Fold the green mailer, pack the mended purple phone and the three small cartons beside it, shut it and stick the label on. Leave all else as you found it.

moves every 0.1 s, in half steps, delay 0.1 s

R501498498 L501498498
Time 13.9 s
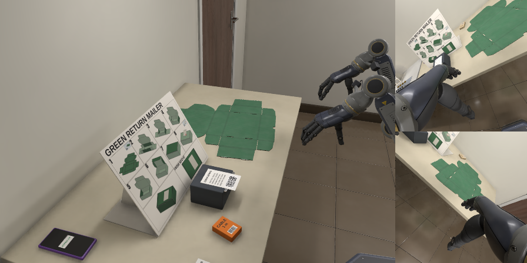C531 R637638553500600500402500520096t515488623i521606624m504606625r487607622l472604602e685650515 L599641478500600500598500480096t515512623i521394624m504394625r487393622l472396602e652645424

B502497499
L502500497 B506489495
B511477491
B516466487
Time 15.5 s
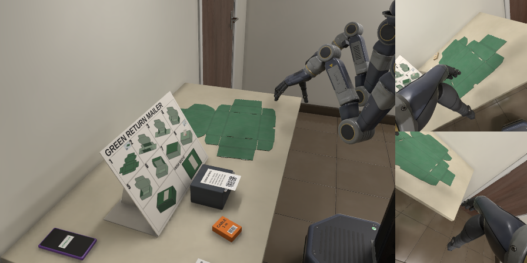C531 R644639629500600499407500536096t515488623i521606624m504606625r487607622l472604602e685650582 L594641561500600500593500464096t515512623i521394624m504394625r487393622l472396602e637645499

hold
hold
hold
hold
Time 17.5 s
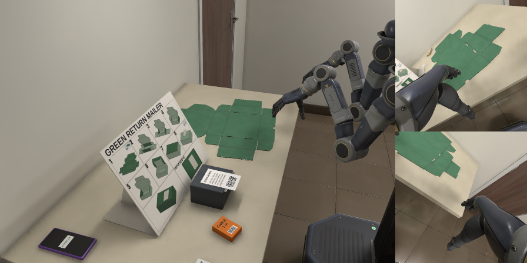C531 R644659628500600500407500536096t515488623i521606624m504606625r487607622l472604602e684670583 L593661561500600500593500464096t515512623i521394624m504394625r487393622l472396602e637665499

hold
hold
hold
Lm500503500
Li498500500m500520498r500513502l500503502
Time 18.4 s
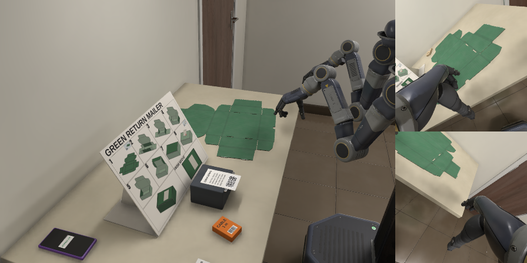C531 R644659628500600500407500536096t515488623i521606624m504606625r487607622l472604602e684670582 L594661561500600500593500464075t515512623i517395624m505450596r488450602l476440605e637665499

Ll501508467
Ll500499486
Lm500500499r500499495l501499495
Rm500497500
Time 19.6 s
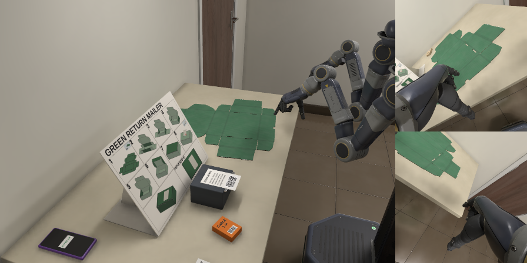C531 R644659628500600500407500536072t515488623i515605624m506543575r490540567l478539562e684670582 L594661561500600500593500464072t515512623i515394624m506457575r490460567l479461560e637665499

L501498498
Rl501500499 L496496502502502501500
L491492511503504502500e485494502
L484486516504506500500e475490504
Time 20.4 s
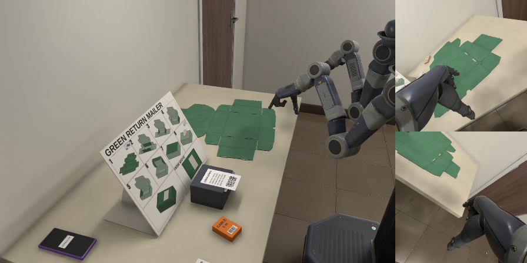C531 R644659628500600500407500536072t515488623i515606624m506543575r490540566l479539560e684670582 L586656568498600506589505455072t515512623i515394624m506457575r490460567l479461560e626661500

L448474520507514504500e437474488
L439474513506514506500e431470480
L433478502504512505500e429466467
L427484489502508504500e428462457
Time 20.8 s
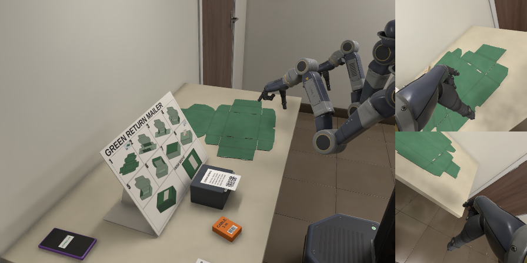C531 R644659628500600500407500536072t515488623i515606624m506543575r490540566l479539560e684670582 L572651572495599510584509447072t515512623i515394624m506457575r490460567l479461560e611655496

L421490476501506503500e429458446
L418498463497504501500e434456435
L416504445496500500500e441452427
L414512430494498499500e450452419
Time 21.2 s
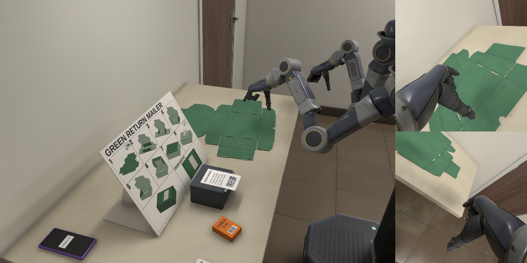C531 R644659628500600500407500536072t515488623i515606624m506543575r490540566l479539560e684670582 L556651566494600508582509444072t515512623i515394624m506457575r490460567l479461560e600647487

L416516418493494496500e458450414
L422520405492490493500e468450416
L429520397493488491500e479454418
L436520397495486492500e487456420
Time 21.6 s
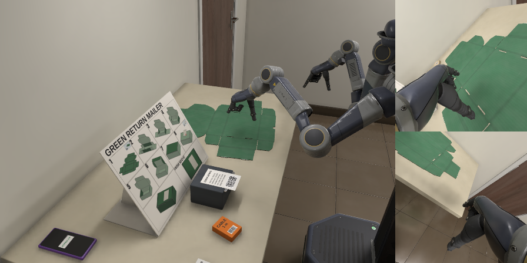C531 R644659628500600500407500536072t515488623i515606624m506543575r490540566l479539560e684670582 L536656544499600501586501450072t515512623i515394624m506457575r490460567l479461560e589634464

L445520397495484492500e494458429
L455516403495486492500e500462437
L467514415497488493500e503468448
L476510430498488496500e506476459
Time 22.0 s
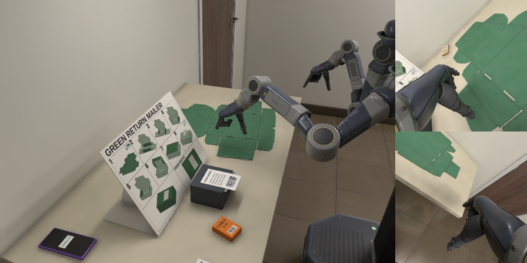C531 R644658628500600500407500536072t515488623i515606624m506543575r490540566l479539560e684670582 L525660523505600498591495459072t515512623i515394624m506457575r490460567l479461560e589626449

L484506449498490496500e505482473
L490504471e502490485
L495500488500498500500e500496496
hold
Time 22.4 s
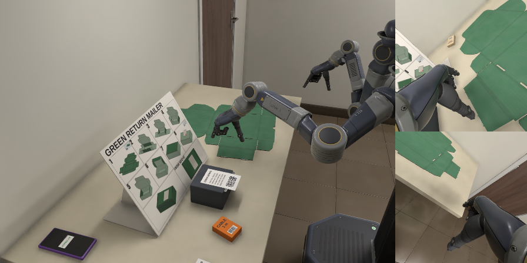C531 R644658628500600500407500536072t515488623i515606624m506543575r490540566l479539560e684670582 L522661516507600498593493463072t515512623i515394624m506457575r490460567l479461560e590623445

L504498500
hold
hold
R498498499
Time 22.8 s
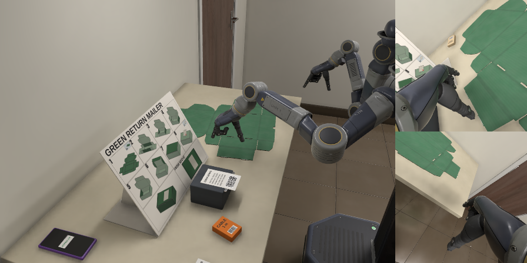C531 R644658628500600500407500536072t515488623i515606624m506543575r490540566l479539560e685670582 L523661516507600498593493464072t515512623i515394624m506457575r490460567l479461560e590623445

R486496501501496503500
R468492502500490507500
R450488503499486509500
R429482502501482510500e483494536
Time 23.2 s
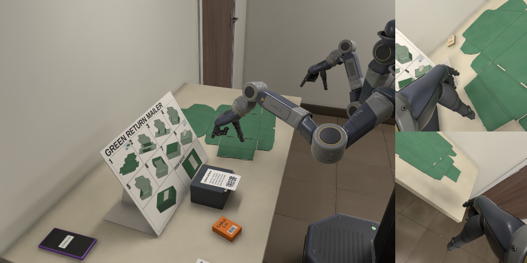C531 R637657628496600500405497530072t515488623i515606624m506543575r490540566l479539560e682669585 L523661516507600498593493464072t515512623i515394624m506457575r490460567l479461560e590623445

R411478496502476513500e483490544
R399474489499472513500e479486548
R388472477498470515500e474480552
R381472466497468512500e470476554
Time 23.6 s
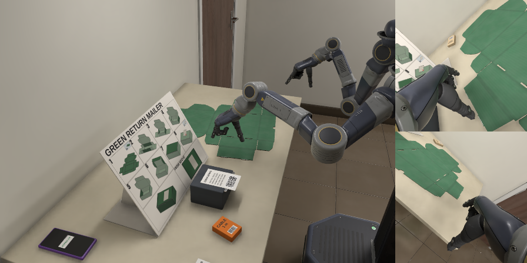C531 R614652626488599498401488510072t515488623i515606624m506543575r490540566l479539560e678666596 L523661516507600498593493464072t515512623i515394624m506457575r490460567l479461560e590623445

R379474453497468510500e467468559
R380480443494468506500e466462561
R386488437493470503500e463456562
R395498438494474499500e461448561
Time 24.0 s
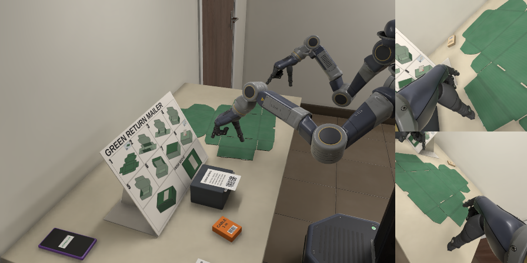C531 R587648614486599491402485487072t515488623i515606624m506543575r490540566l479539560e670657610 L523661516507600498593493464072t515512623i515394624m506457575r490460567l479461560e590623445

R406510442495480492500e461440561
R418520451497486489500e464434557
R428530464498494487500e464430553
R438536484499502486500e467428548
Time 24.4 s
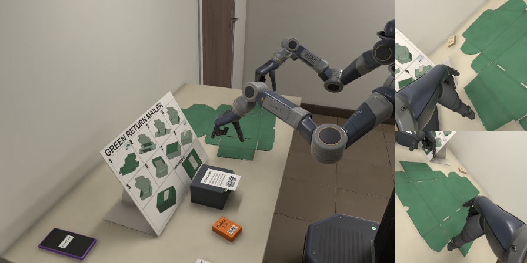C531 R569652604497599487403494476072t515488623i515606624m506543575r490540566l479539560e661643623 L523661516507600498593493464072t515512623i515394624m506457575r490460567l479461560e590623445

R446538505502508485500e469426540
R454536526505514487500e472424535
R460530544506518490500e475424530
R465522558509522493500e480430523
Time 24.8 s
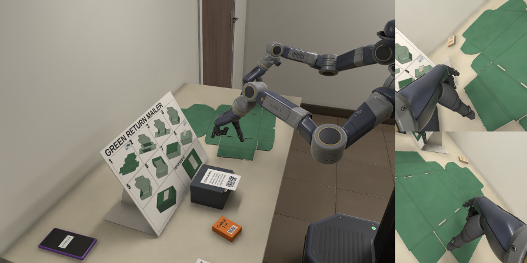C531 R559660607506599490402505483072t515488623i515606624m506543575r490540566l479539560e656630629 L523661516507600498593493464072t515512623i515394624m506457575r490460567l479461560e590623445

R471514569509522496500e483434518
R477506570510522499500e486442512
R481496568511520502500e490452508
R486492559508518502500e490460506
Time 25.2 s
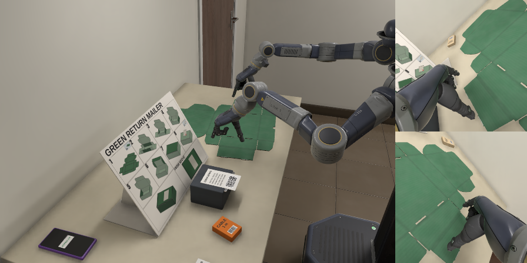C531 R553663622509600495400509500072t515488623i515606624m506543575r490540566l479539560e653616633 L523661516507600498593493464072t515512623i515394624m506457575r490460567l479461560e590623445

R491492546506514501500e492470502
R495492532506508501500e491478499
R498494515503504502500
hold
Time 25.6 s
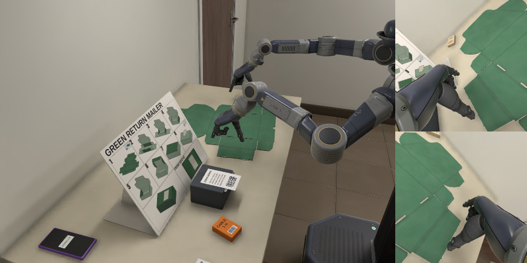C531 R550661632507600499401507509072t515488623i515606624m506543575r490540566l479539560e651608634 L523661516507600498593493464072t515512623i515394624m506457575r490460567l479461560e590623445

hold
R503498499
hold
hold
R505498499
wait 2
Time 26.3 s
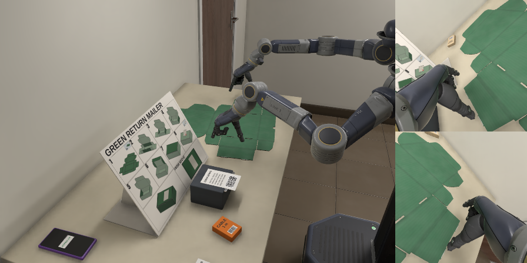C531 R551661632507600499401507509072t515488623i515606624m506543575r490540566l479539560e652608635 L523661516507600498593493464072t515512623i515394624m506457575r490460567l479461560e590623445

R503498499
hold
R503510499 L503512499
R505542499 L503544499
R505564499 L503564499
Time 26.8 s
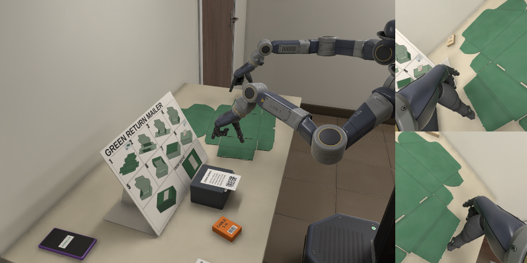C531 R551665632507600499401507509072t515488623i515606624m506543575r490540566l479539560e652611634 L523665516507600497593493464072t515512623i515394624m506457575r490460567l479461560e591626445

R505560499 L503560499e510522503
R505546499 L504548498
R505536499 L505536499
R504526498 L505526499
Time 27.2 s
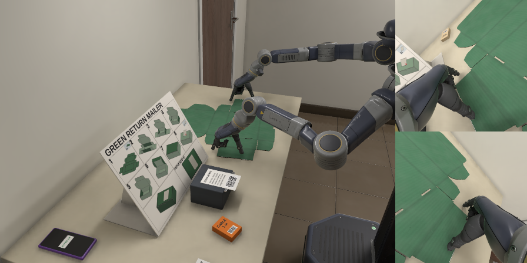C531 R552677632507600499401507509072t515488623i515606624m506543575r490540566l479539560e652617633 L523677516507600498593493464072t515512623i515394624m506457575r490460567l479461560e593631445

R503512499 L503512499
R503508499501502498500
hold
R502506501
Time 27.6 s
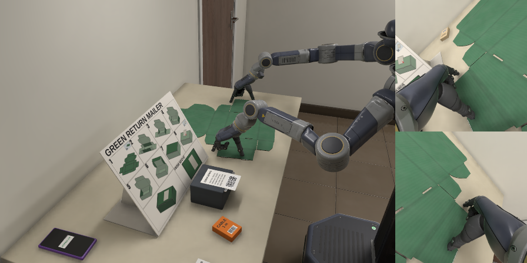C531 R552677632506600500401506510072t515488623i515606623m506543575r490540566l479539560e652617633 L523677516505600498593495463072t515512623i515393623m506457575r490460567l479461560e594631445

R502506501 Li500502501
hold
R510504499i500499501e502494504 L508506498498502496500
R532502493499502497500e525494517 L528504491498504496500
R550500486499504497500e540498524 L546502485498504496500i501502501
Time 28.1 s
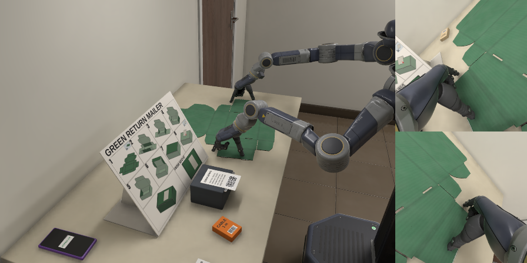C531 R554677631506600500401506510073t515488623i515608623m506543575r490540566l479539560e655617635 L525678515505600498592495462073t515512623i514391622m506457575r490460567l479461560e595632443

R562500481499506497500i500496501 L555500482499506497500i501505502
R563500480499506497500 L557502483499508497500i501505502
R561502480499506497500i500497501 L553502481498510496500i501505502
R558502481499506497500 L551502481498510496500i501505502
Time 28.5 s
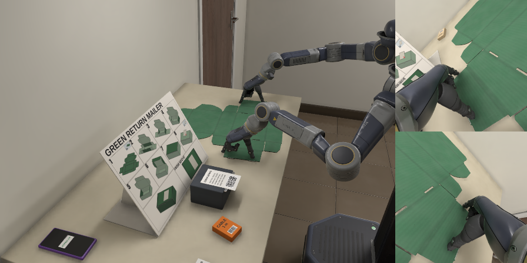C531 R566677627505600499401505514071t515488623i515603624m506543575r490540566l479539560e666618640 L536677511505600497590494457073t515512623i515392623m506457575r490460567l479461560e601636437

R557502483e538498514 L544502484499508497500i501506502e523504477
R557502483499504497500i501501500 L539502486499508497500i501506502
R558502481499506497500 L535502488i501506502
R558502481499506497500 L527504493499504497500
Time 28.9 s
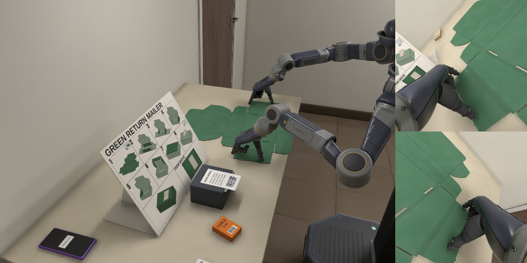C531 R578677623505600499402505518072t515488623i515606624m506543575r490540566l479539560e676619642 L544677508505600497588495453072t515512623i515394623m506457575r490460567l479461560e607637432

R552502482499506497500 L515504495
R544502484499506497500e527500505
R535502488 Li500506502
R525494494499502497500 L503496499
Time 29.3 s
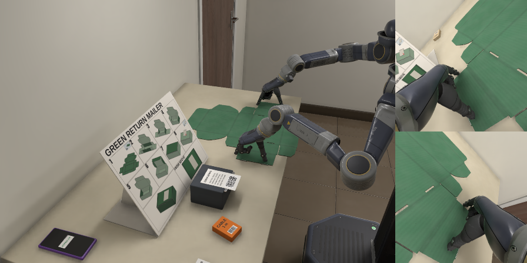C531 R587677620506600499403506522073t515488623i516607623m506543575r490540566l479539560e684620643 L545677508505600498588495452072t515512623i516393623m506457575r490460567l479461560e608638431

R511476497i500497501 L500478500
R506466485501502503500t500505501 L501468510499506497500t500499500i500507502
R522474443505504515500i500501500 L508476530500522500500i500501500
R541486412507506523500t500508501 L517488542502534501500t500498501i500498500
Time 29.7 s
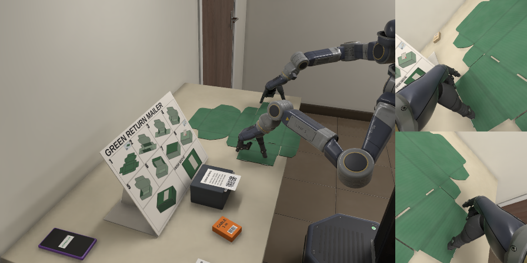C531 R590672615502600500403501524067t515492624i516605624m506543575r490540566l479539560e686620643 L546673511505600497584494446068t515511623i516401626m506457575r490460567l479461560e605635432

R548488400509508528500t500506501e523552481 L521492547502536501500e478486513
R546490399509508528500t500510500 L521494550502536501500t500497501i500499500e476486516
R544492398509508528500t500504500 L520496552502538501500e479492520
R543492400509508528500t500506499 L517496550503538502500t500497501i500502501e480494523
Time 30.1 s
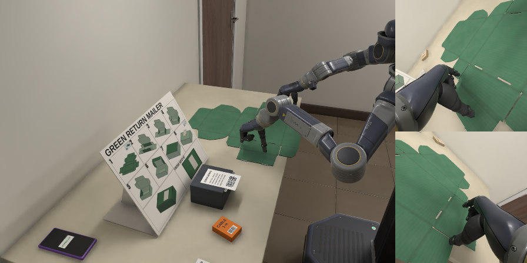C531 R598670596483598506406482528058t515501625i516604624m506543575r490540566l479539560e690629639 L550672521504600496568495427067t515509624i515398625m506457575r490460567l479461560e601633434

R543490400509508528500t500506495 L518496548503536502500e480492523
R540496401508506526500t500508492 L520496549503536502500t500497501i500503501
R529510401507504520500t500504493 L521496550503538499500t500486503i500512503m500500498r500500498l500500498
R515534411505504512500t500502494 L521496550503538499500t500497500i500503500m500500499r500500499l500500499
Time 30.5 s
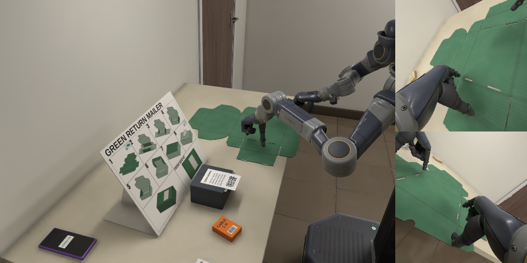C531 R606670571463592514414460532050t516509618i516604624m506543575r490540566l479539560e683648625 L554671533502600497541497409059t515503626i516403626m506456574r490460566l479461560e596631441

R504564435t500505494i500498501 L519494551503536502500m500500501
R498568460502500501500t500511498i500485503m500500498r500500498l500500499 L519494551503536502500i500497498m500500501r500500501l500500501
R501540482t499502495i499495501m500500499r500500499l501500500 L521496550503536502500t500501499
Ri499491499m500500501r500500501 L522500553502534501500t500491501i500510501m500500499r500500499l500500499e477492542
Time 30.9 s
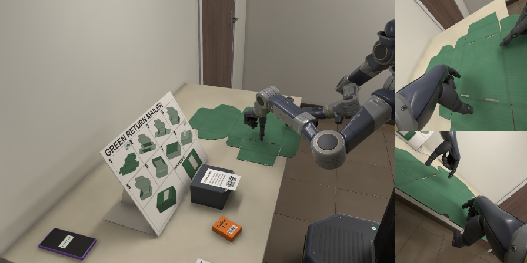C531 R606681561461591516415458532037t515517613i515594627m506543573r490540565l479539559e679655617 L558670544501600499513499401057t515503625i516405625m506457574r490460566l479461560e591630450

Rt500496496i500493494m500500501r500500501l500500501 L524510558502528501500t500500499i500501500m500499500r500499500l501500500e479494548
Ri500490492 L523522555502520501500t500494501i500507501m500500499r500500499e489504547
Rt500502500i500489491 L518532541t500483500i500518500m500500497r500499498l500500498e497512536
Rt501512499i501484501m500500498r500501498l500500498 L511536525t500501499i500497499m500501500r500500501l500500501e504516521
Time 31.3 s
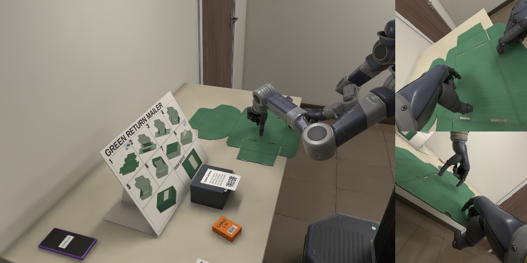C531 R606682561461591515415458532035t515514609i515583618m506543574r490540566l478539560e679655617 L562675556500600500498500400043t515494626i516415627m506456573r490460565l479461559e588630459

Rt500499500i500503501m500501500r500501500l501500500 L506536510t500507499m500500501r500500501l500500501e506516510
Rt500499501i500500497m500500501 L504538500t500512499i500482499m500500502
Rt500505500i501490494m500500499r500500499l500500499 Lt501511499
Rt501519497i503476492m500500497r500500497l500500497 Lt502510499i499498500
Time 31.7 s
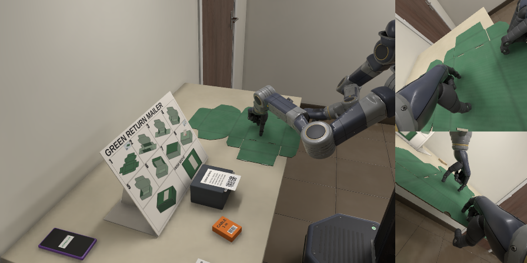C531 R607681561461591515415458532031t515516610i515580617m506544574r490541566l479539560e679655617 L563676559499600500498500400049t513495625i515406625m506456574r490460566l479461560e588631461

R497500498500500500500t502521494i503477492m500500497l501500497 Lt503510499
Rt501512495i502487495m500500497r500500497l501501497 Lt503511499
Rt500488498i499513494m500500502r500500502l500500502
Rt499478502i497525498m500500502r500500502l500500502 L498536487t504512499
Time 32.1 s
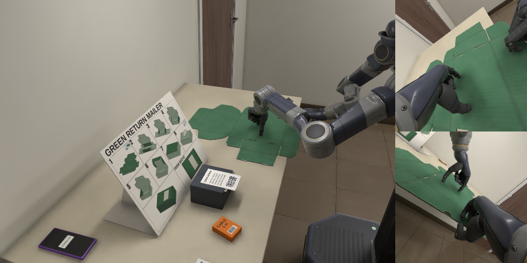C531 R607681561460590515415457532006t516531606i518560610m506544570r490541562l479539556e679655617 L563676559499600500498500400050t513496624i515406626m506456574r490460566l479461560e588631461

Rt499477503i497522500r500499503l500499502 Lt505513499
Rt500491502i499508502m500500502r500500502l500500502 L499536486t505513499
R491498504t500501501i500499502 L501536487t505514498
R469496517499500497500 L503532490t505515498
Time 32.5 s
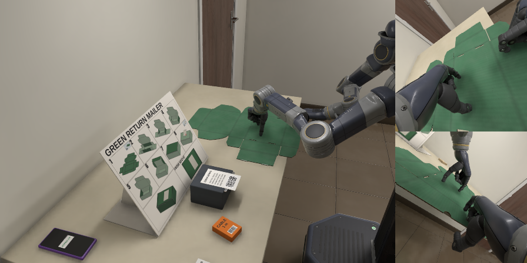C531 R606681561460591515415458532037t516511609i515582610m506544574r490540566l479539560e679655617 L563676559499600500498500400054t515500625i515406626m506456574r490460566l479461560e588631462

R455488525497500493500e495492509 L504530493t503511498
R463470520492500482500e488500497 Lt499495501i500504500
R474456512490498473500 Lt499483502i501512501m500500498r500500498l500500498
R472450511490498471500 L502526497496498500500t499472503i502521501m500500497r500500497
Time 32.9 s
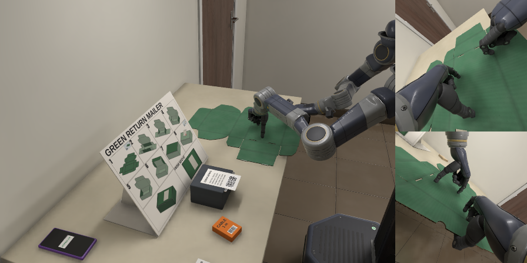C531 R599676565473596511411471534036t515511610i515581610m506544574r490541566l479539560e677655616 L563677559500600502498502400064t517510623i514405625m506456574r490460566l479461559e588632461

R463452515490500471500t500502499 Lt499469502i502524501m500500497l501500497
R449458519492500479500t500503498 Lt500474502i502520501m500500497r500500497
R438468521495500488500e441472505 Lt500481501i502513501m500500497r500500497l501499498
R435484524497500493500t500504498e453470509 L501530494t500487501i501507501m500500497r500500497l500500498
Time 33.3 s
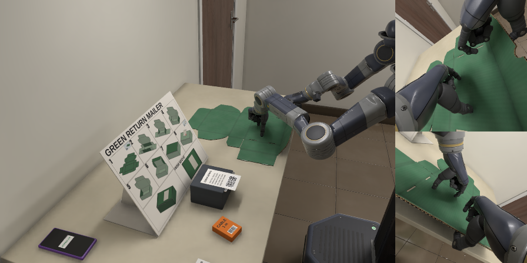C531 R590668569488599505407488534036t515511610i515581610m506544574r490541566l479539560e665653613 L563676559499600501499501400051t515500625i514412626m506456570r490460562l479460556e588631461

R434502526498500496500e465478507 Lt500491501i501503501m500500497r500500497l500500498
R436520525499502497500t500504498e475486504 Lt500494500i501501500m500500497l500500498
R446528521499502497500 Lt500496500i501499500r500499498l500499498
R468520514 Lt500497500i501499500l500499499
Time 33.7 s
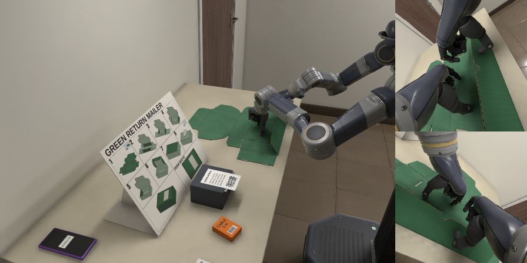C531 R579670573492600503407491535034t516513609i515581610m506544574r490541566l479539560e660650614 L563676559499600501499501400051t515500624i514411626m506456566r490460559l479460554e588631461

R494504506 Li501498500m500500502r500499501l500500501
R518490497502502504500 Lt500499500m500500503r500500503l500501502
R540480487 Li502498500m500500504l500501503
R556484480501500505500t500501500 Lm500500503r500500503
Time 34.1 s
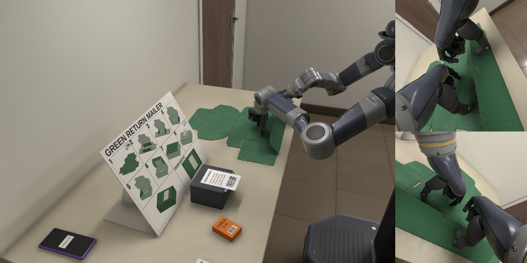C531 R581668572491600503407490535032t515515608i515581610m506544574r490541566l479539560e661651614 L563676559499600501499501400052t515500624i514410626m506456569r490459561l478460555e588631461

R563496480501500505500e533518499 Lt500499501i501497500l501500502
R563512480504500505500t501500501e539520497 Lm500500502r500500502
R552520482504500505500t500499501e539520493 Ll500500501
R529512490t500498501e524512495 Li501496500l500500501
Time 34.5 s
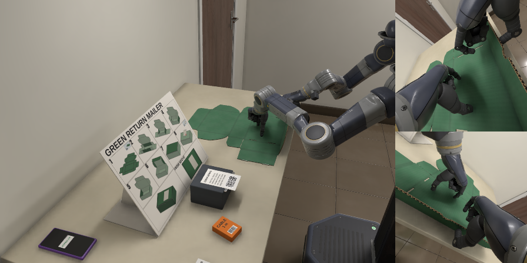C531 R594670567486599505407485534032t516515609i515581610m506544574r490541566l479539560e669655613 L563676559499600501499501400051t515500625i514411626m506457571r490459563l479460557e588631461

R509504496 Lm500500501r500500501
hold
Ll500500501
hold
hold
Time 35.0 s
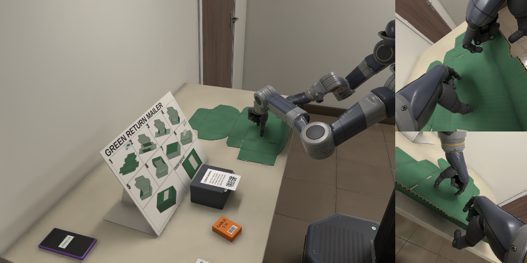C531 R595670567486599506407485534034t516514609i515581610m506544574r490541566l479539560e670655613 L563676559499600501499501400051t515500625i514410626m506457572r490459564l479461558e588631461

R497502501 Lm500500501
hold
R497502501
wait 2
R502460501t500499502i500501502
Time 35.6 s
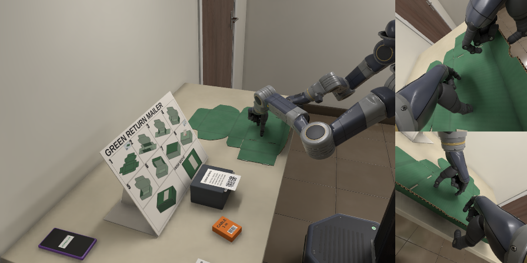C531 R595670567486599506407485534034t516514609i515581610m506544574r490541566l479539560e670655613 L563676559499600501499501400051t515500625i514410626m506457573r490459564l479461559e588631461

R506426506498500499500t500496505i500503506
R526436518499496495500t500493512i500512515e481480517
R551464535497494489500t500483513i500519512e521490527
R566484549497492486500t498479508e557504525 L504530493498500499500
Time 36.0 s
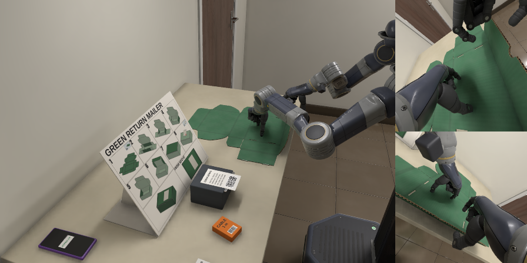C531 R599658569489599504406488533045t516508619i515591623m506544574r490541566l479539560e667652616 L563676559499600501499501400051t515500625i514410626m506457573r490459564l479461559e588631461

R572498552497490486500t501485502i501510499e578512521
R574504551497490486500t500493499e589510515
R574504551496492484500t500497499i500503499 L503530495
R572502552496492484500
